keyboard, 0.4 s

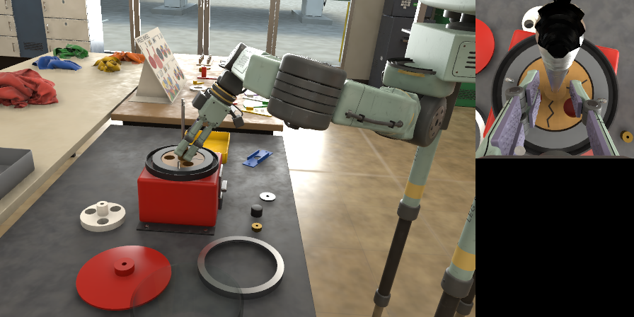R -106 383 881, -54 84 -10, -17 0 98, 37. Base. Camera 554, 2 42 91, 100 -6 0

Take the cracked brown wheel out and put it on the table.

> x36
